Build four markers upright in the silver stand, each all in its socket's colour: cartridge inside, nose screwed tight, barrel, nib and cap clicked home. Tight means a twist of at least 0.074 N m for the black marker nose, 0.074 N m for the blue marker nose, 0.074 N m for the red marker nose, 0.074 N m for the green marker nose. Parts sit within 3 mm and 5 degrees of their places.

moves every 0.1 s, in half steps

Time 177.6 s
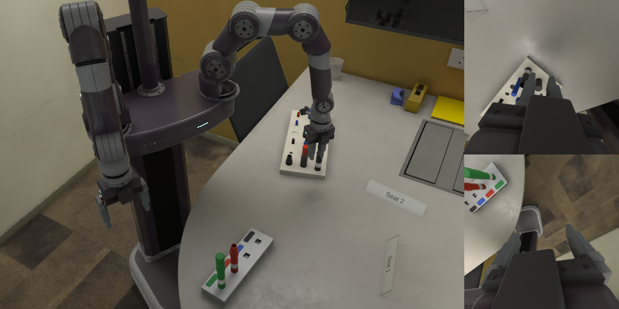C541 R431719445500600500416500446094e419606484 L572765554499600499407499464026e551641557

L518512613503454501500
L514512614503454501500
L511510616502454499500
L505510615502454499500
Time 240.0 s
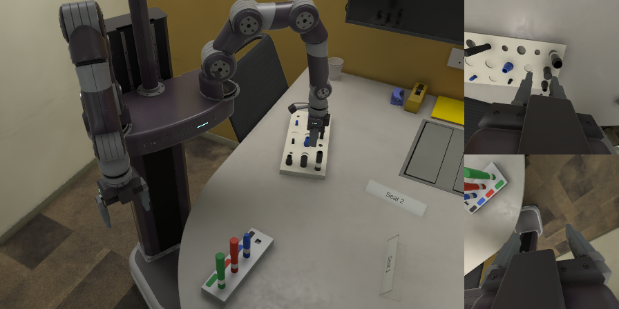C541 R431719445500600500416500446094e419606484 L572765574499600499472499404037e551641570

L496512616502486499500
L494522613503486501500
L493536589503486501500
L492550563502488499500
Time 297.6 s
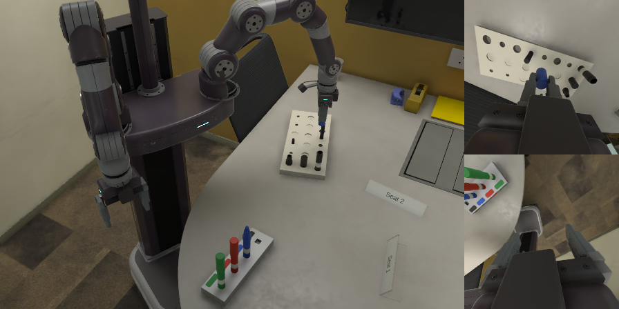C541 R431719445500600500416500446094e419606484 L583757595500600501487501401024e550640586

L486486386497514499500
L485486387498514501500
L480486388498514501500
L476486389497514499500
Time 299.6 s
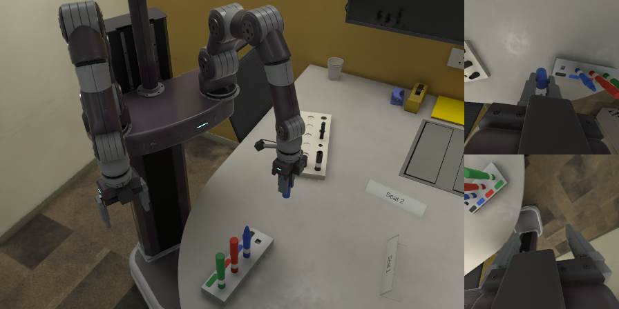C541 R431719445500600500416500446094e419606484 L537744490501600501440502420024e519626520

L421486418497516502500
L419488422498516501500
L417488423498514501500
L419490427498514501500
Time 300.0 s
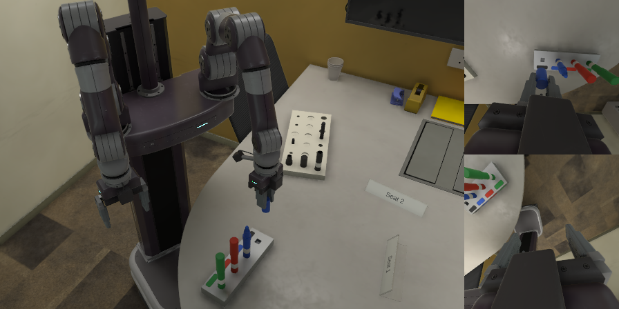C541 R431719445500600500416500446094e419606484 L520741474501600500432501427024e508627512

L427498438499514503500
L440504451499512503500
L460510469498510501500
L479512483498508501500
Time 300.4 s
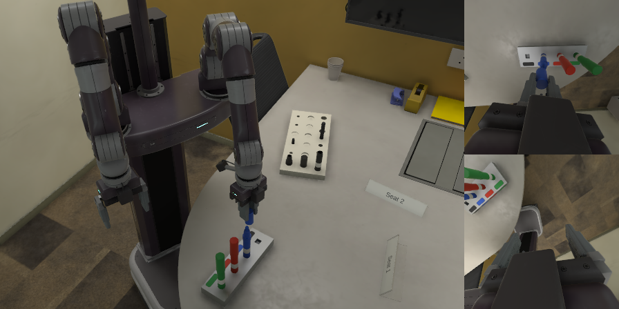C541 R431719444500600500416500446094e419606484 L509743465501600501426501433024e501630506

L491508494
L497502499
hold
hold
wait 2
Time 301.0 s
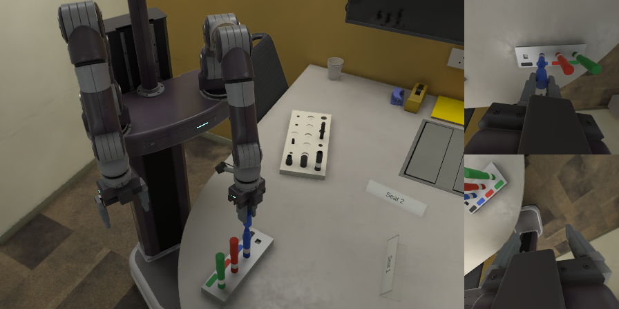C541 R431719444500600500416500446094e418606484 L509744464500600500425500434024e500631505

hold
hold
hold
L501498504
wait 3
L499502503
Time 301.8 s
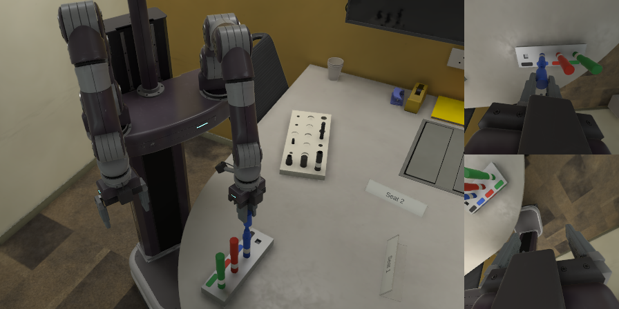C541 R431719444500600500416500446094e419606484 L509744464500600500425500434024e500631506

L499508506
L499516506
L499522503
L499528503
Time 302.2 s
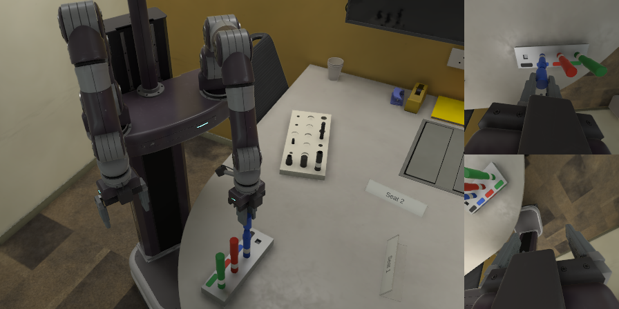C541 R431719445500600500416500446094e419606484 L509748465500600500425500434024e501633504

L499532503
L499532503
L499528503
L499522503
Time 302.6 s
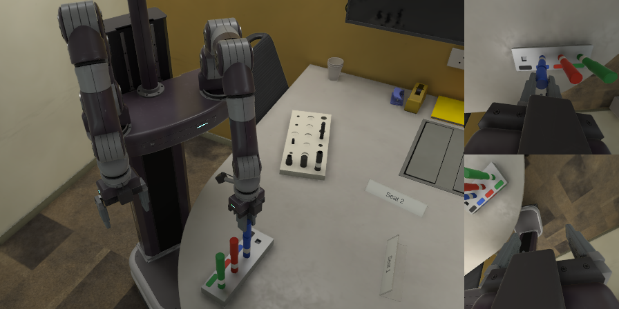C541 R431719444500600500416500446094e418606484 L508754465500600500425500434024e501638502

L499516503
L499512503
L499512503
L501512502
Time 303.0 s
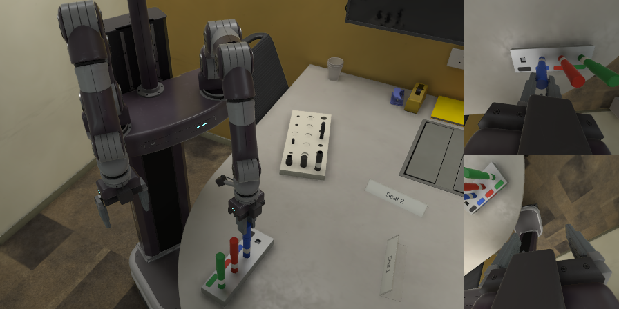C541 R431719445500600500416500446094e418606484 L508757465500600500425500434024e501640501

L501516504
L502518506
L502520506
hold
L502522506
hold
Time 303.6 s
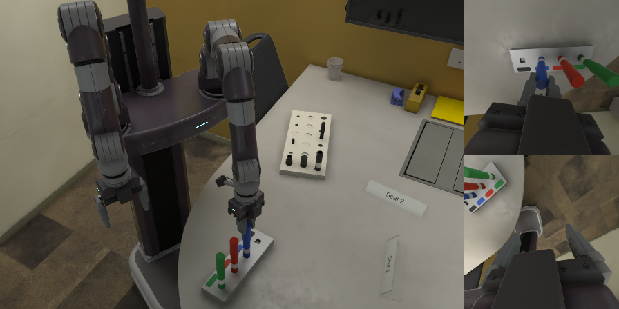C541 R431719445500600500416500446094e419606484 L508757465500600500425500434024e501641500

hold
L502510506
L502500506
L502498503
L502496503502500499518
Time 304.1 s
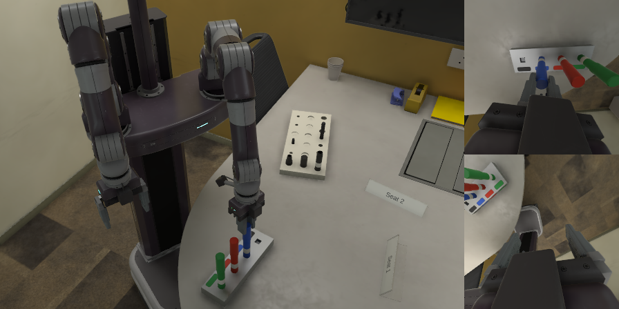C541 R431719444500600500416500446094e419606484 L508757465500600500425500434029e501640501

hold
hold
L499498503
hold
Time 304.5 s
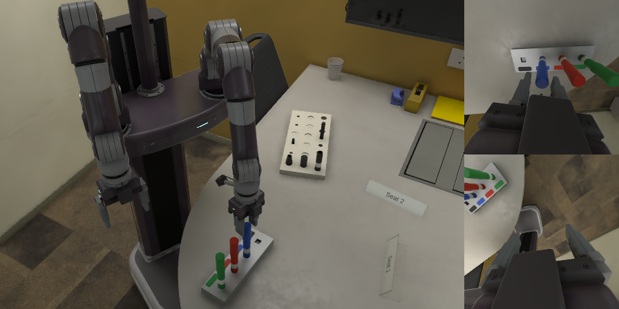C541 R431719445500600500416500446094e418606484 L508757465500600500425500434042e501640501

L501490502
L501478502
L507460507
L516450516
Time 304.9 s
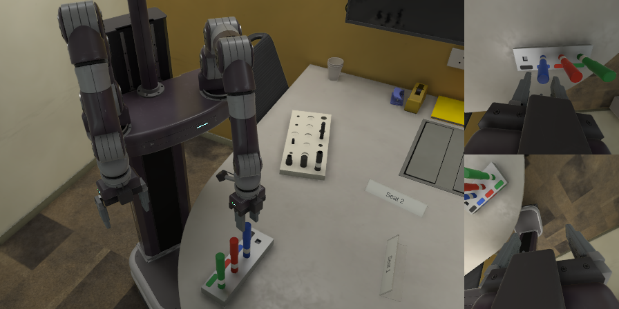C541 R431719444500600500416500446094e418606484 L509751466500600500425500434042e501637503

L541460535500498500500
L567480556500494500500
L580498569500492500500
L582508572500492500500
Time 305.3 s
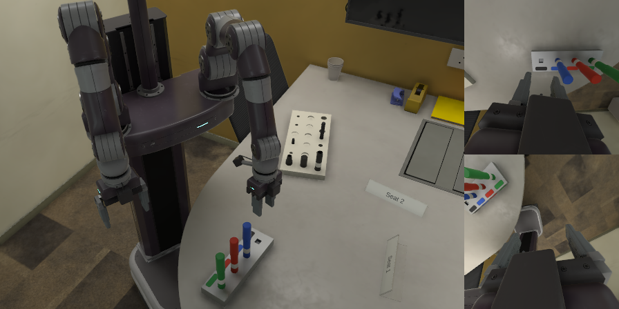C541 R431719445500600500416500446094e418606484 L523747477500600500428500431042e509631510

L580512576502492499500
L575514580502490499500
L574514581502490499500
L573514583502492499500
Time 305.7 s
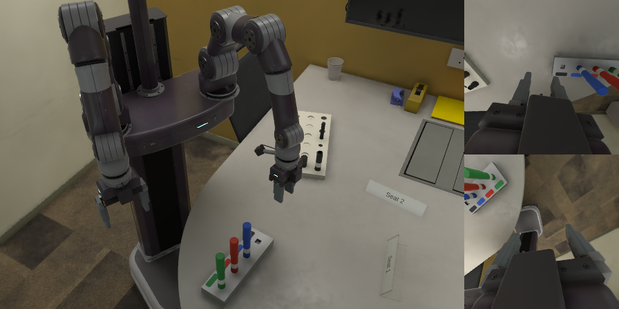C541 R431719445500600500416500446094e418606484 L539750493500600500432500426042e520630517

L570514586501492497500
L566514588501490497500
L565514589502490499500
L563514593502492499500
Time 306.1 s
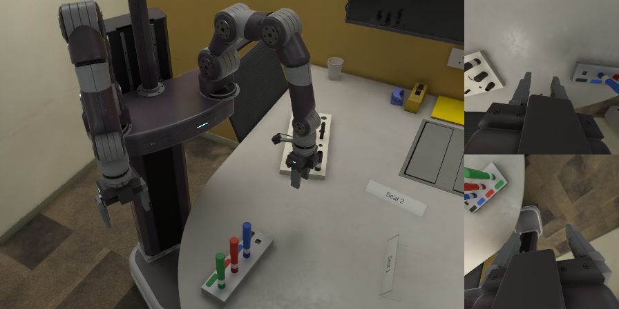C541 R431719445500600500416500446094e418606484 L553753510500600500437499422042e531631526

L558514593502492499500
L555514596502492499500
L553514597502490499500
L551512598502490499500
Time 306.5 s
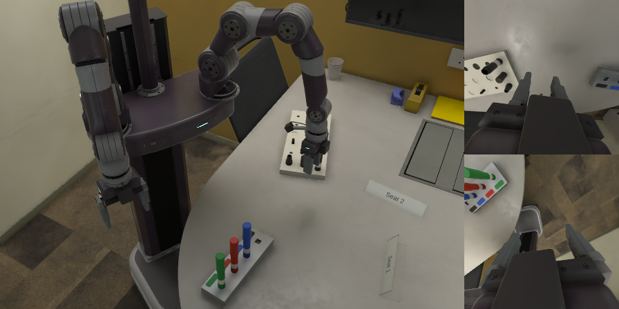C541 R431719445500600500416500446094e418606484 L565756530499600500442499418042e541634539

L548512600502492499500
L544514601502492499500
L539514601502492499500
L537514598502492499500
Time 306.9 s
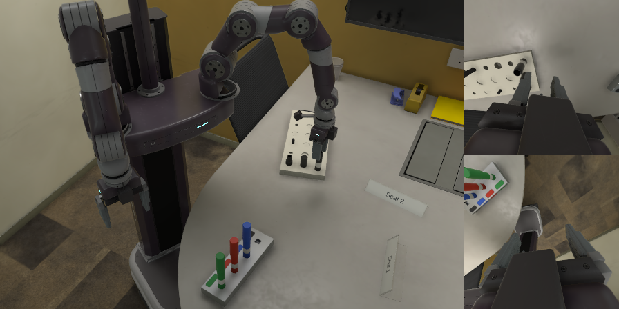C541 R431719445500600500416500446094e419606484 L574759550499600499447499415042e548637553

L528518585
L521522568
L513522544
L506518523
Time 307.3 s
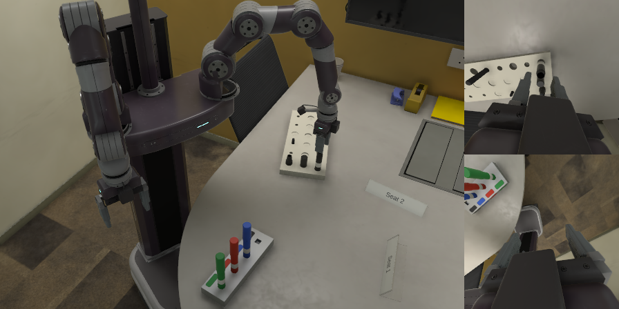C541 R432719445500600500416500446094e419606484 L578764562499600499448499415042e552641563

L500510507
hold
hold
L498498501
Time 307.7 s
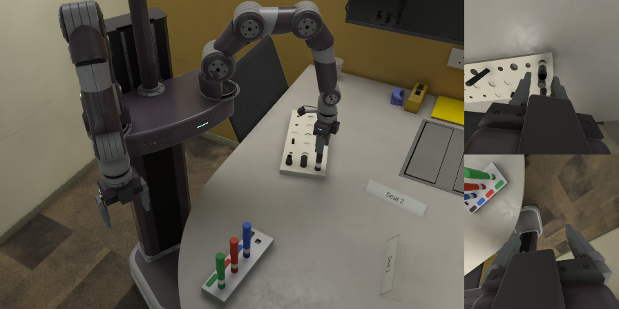C541 R431719445500600500416500446094e419606484 L578764563500600500448500415042e553643563

hold
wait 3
L497498499
L496498498
hold
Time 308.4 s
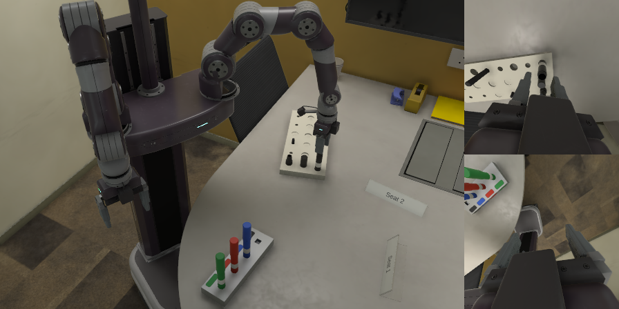C541 R431719445500600500416500446094e419606484 L578765562500600500448500415042e553643563

hold
hold
L493502500501498497500
L490508499
L490518499
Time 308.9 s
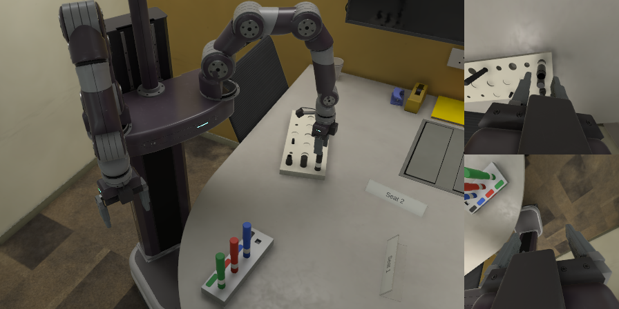C541 R431719445500600500416500446094e419606484 L577766562501600500449501414042e553643563

L496522501
L496520501
L498514501
L498506501
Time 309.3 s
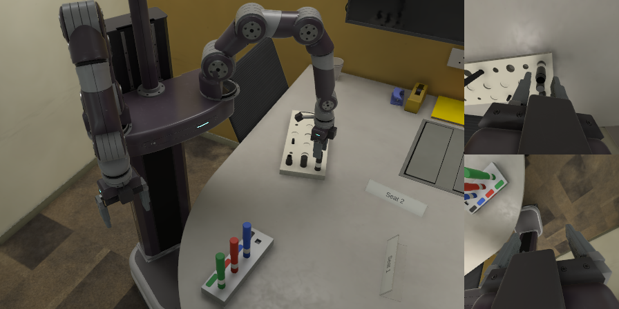C541 R432719445500600500416500446094e419606484 L577770562501600500449501414042e554647563

hold
hold
L497498499500500500460
L497498499500500500460
L498498501500500500470
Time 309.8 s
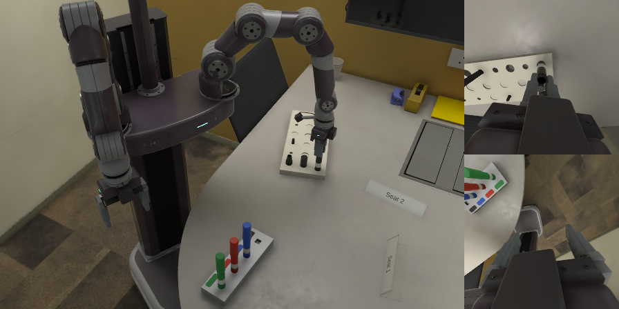C541 R431719445500600500416500446094e419606484 L577770562501600500449501414018e554647563

hold
hold
hold
L498490501
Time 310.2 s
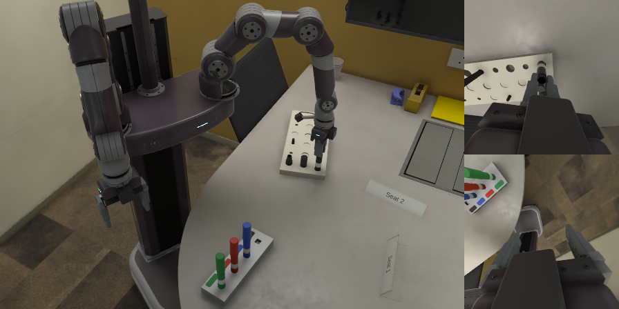C541 R431719445500600500416500446094e419606484 L577770562500600500449501414018e554647563

L497478499
L497466499
L497458495
L489456473
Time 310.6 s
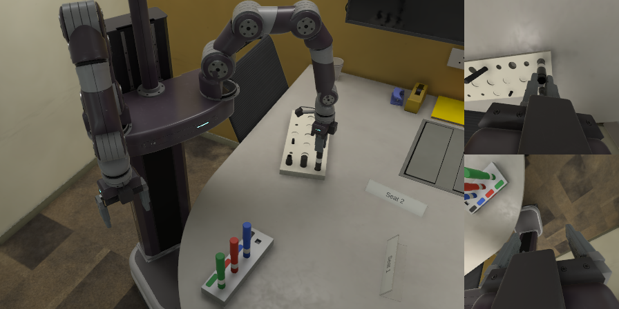C541 R431719445500600500416500446094e419606484 L577763561501600500449501414018e552642562

L484460448500502500500
L475466423498504501500
L467472409498506501500
L462476400498506501500
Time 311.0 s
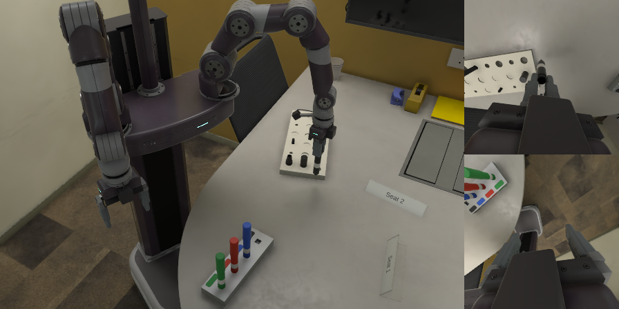C541 R431719445499600500416500446094e419606484 L571757545501600501446501416018e547635552

L457478401498506501500
L451478403498506501500
L450476404498506501500
L445478407498506501500
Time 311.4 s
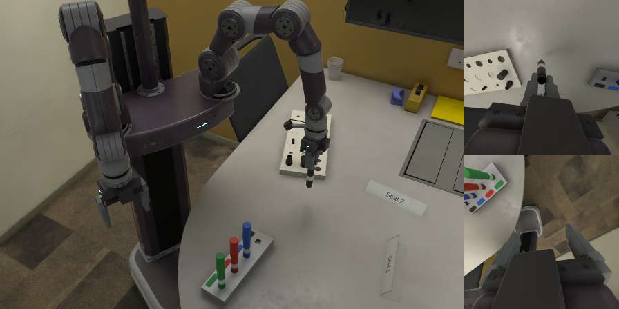C541 R431719445499600500416500446094e419606484 L561752525501600501442501418018e539631538

L443478408497506499500
L437478410498506501500
L434478412497506502500
L431478416497506502500
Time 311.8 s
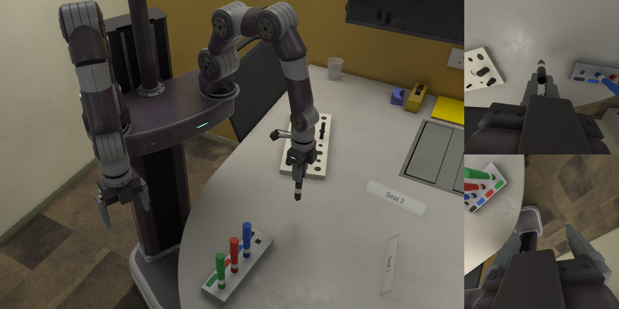C541 R431719445500600500416500446094e419606484 L549748506501600500439501421018e529628528

L428478418498506501500
L425478420498506501500
L423478422498506501500
L420480428499506503500
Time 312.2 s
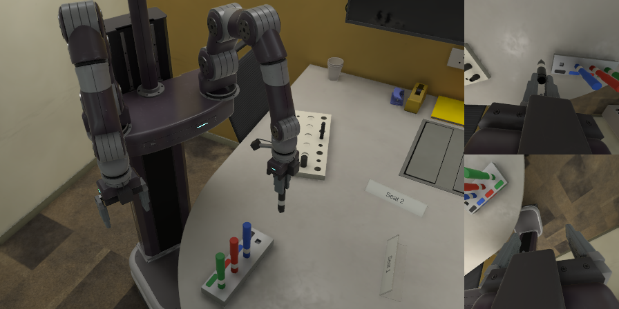C541 R431719445500600500416500446094e419606484 L533743490502600501436501424018e517625519

L421482433499506503500
L430490443
L441498455
L461506471
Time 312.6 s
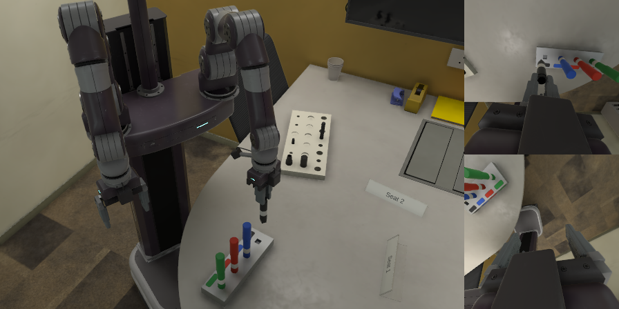C541 R431719444500600500416500446094e419606484 L520742478501600501434501425018e508626514

L478512486
hold
L498504501498500501500
hold
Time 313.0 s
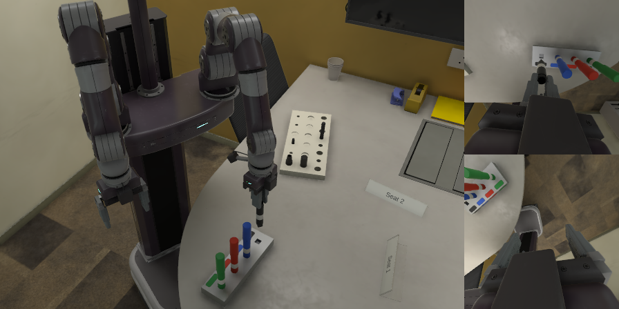C541 R431719444500600500416500446094e419606484 L518744477500600500434500425018e506627512

L499498503
hold
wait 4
L502500503
hold
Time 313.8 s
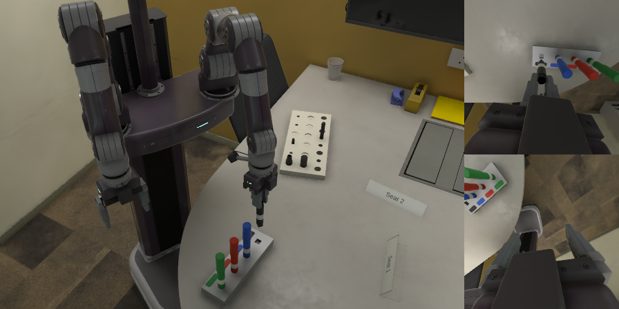C541 R431719445500600500416500446094e419606484 L518744477500600500434500425018e507627512

hold
hold
L499506503500516500500
L499516503500534500500
L499534503500556500500
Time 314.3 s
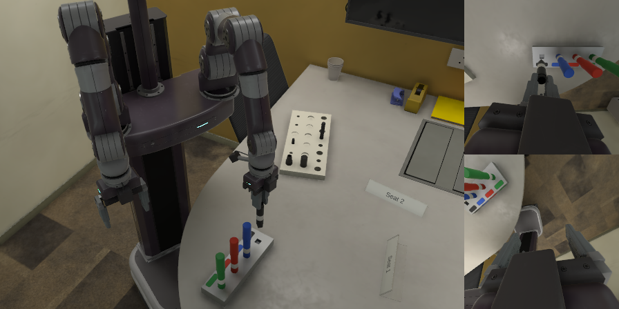C541 R431719445500600500416500446094e419606484 L518745477500600500426500433018e507628511

L499550506500570500500
L499558506498576501500
L499554506498576501500
L498540504498564501500
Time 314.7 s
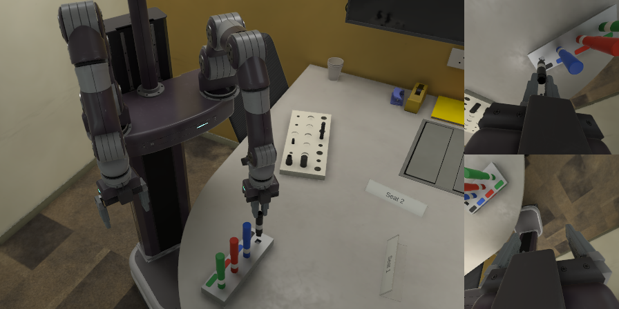C541 R431719444500600500416500446094e419606484 L518757478499600500402499480018e509637506

L499526506500546500500
L499510503500524500500
hold
hold
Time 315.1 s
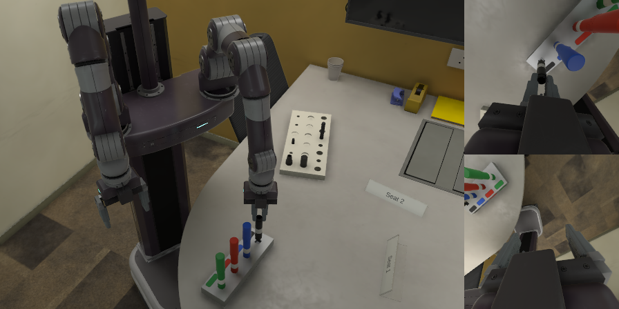C541 R431719445500600500416500446094e418606484 L518760478499600500400499502018e510640505

L499498503
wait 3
L498502501
L498510501497500499500
L498518501
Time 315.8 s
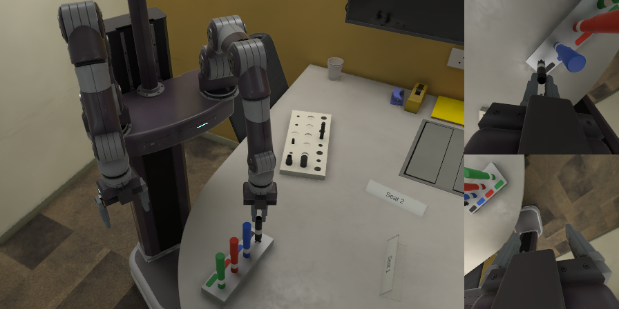C541 R431719445500600500416500446094e419606484 L518762478499600499400499502018e510640505

L498520501
L499516503
L501510502
hold
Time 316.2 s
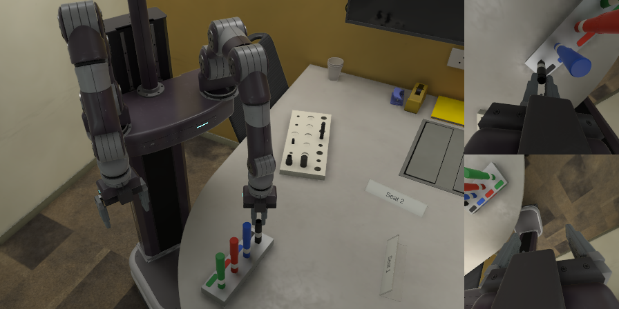C541 R431719445500600500416500446094e419606484 L518765478499600499400499502018e510643503

hold
L499502503
L499504503
hold
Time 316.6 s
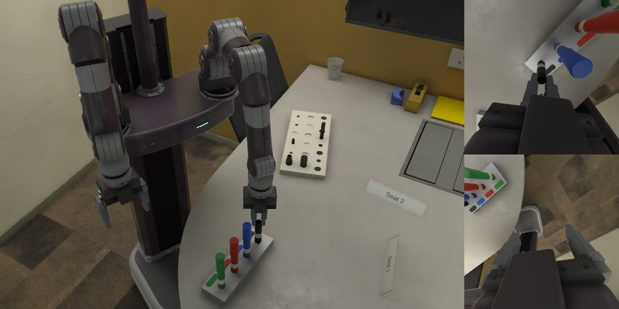C541 R431719445500600500416500446094e419606484 L518766478499600499400499502018e510644503

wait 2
L501504502
L501510502
L499514503
L498516501
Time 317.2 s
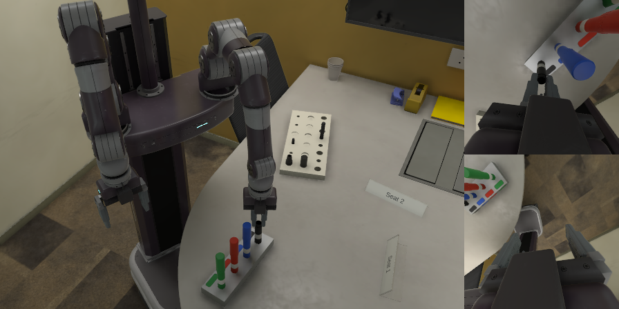C541 R431719445500600500416500446094e419606484 L518767478499600499400499502018e510645503

L499516503
L499522503
L499526503
L499528503
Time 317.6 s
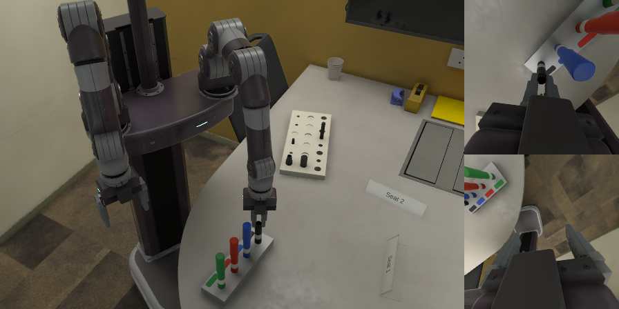C541 R431719445500600500416500446094e419606484 L518767478499600499400499502018e510646502

L499530503
hold
hold
hold
L501516504
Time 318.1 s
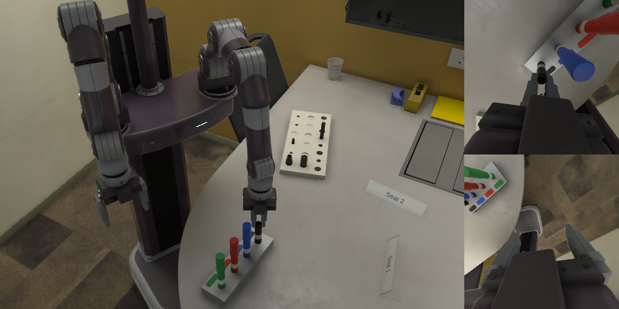C541 R431719445500600500416500446094e419606484 L518767478499600499400499502018e510646502

L501502504
L499498503
L498498504503500501524
hold
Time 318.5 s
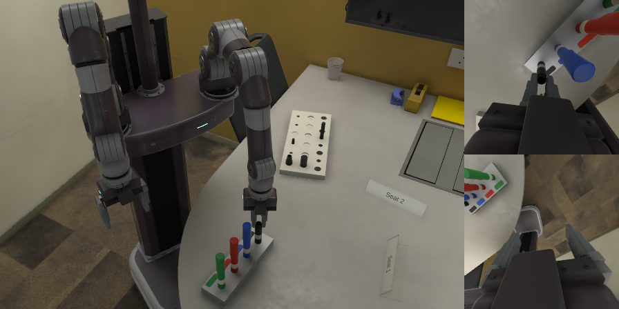C541 R431719444500600500416500446094e419606484 L518767478499600500400499502033e510645503

hold
hold
L501498502
L501490502500496500500
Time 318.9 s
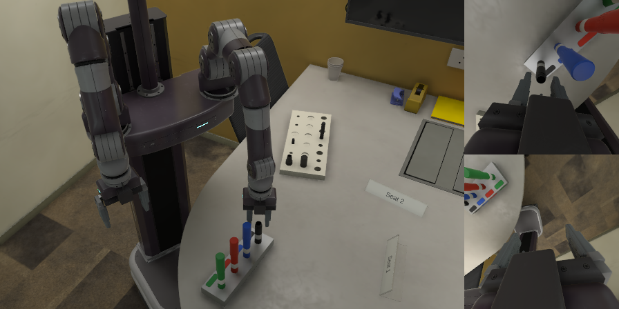C541 R431719445500600500416500446094e418606484 L518767478499600500400499502042e510645503

L502478503500488500488
L513462513500482500500
L528454524500476500500
L552462542500474500500
